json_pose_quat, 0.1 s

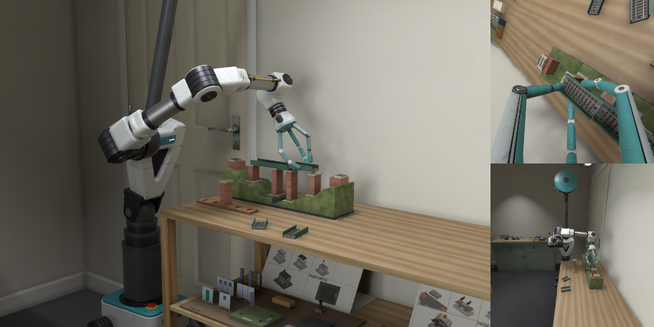R 589 243 965, 57 -4 -82, -82 8 -57, 41, tips 0 -24 198, 26 12 199, -26 12 199. Camera 1770 -1704 1390, -59 79 -18, 80 60 0
{"arm": {"position": [0.589, 0.243, 0.965], "rotation": [0.205, -0.644, 0.704, -0.218], "gripper": 0.041, "thumb": [0.000, -0.024, 0.198], "index": [0.026, 0.012, 0.199], "middle": [-0.026, 0.012, 0.199]}}

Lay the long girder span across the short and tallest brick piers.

{"arm": {"position": [0.589, 0.244, 0.959], "gripper": 0.027, "index": [0.018, 0.010, 0.197], "middle": [-0.018, 0.010, 0.198]}}
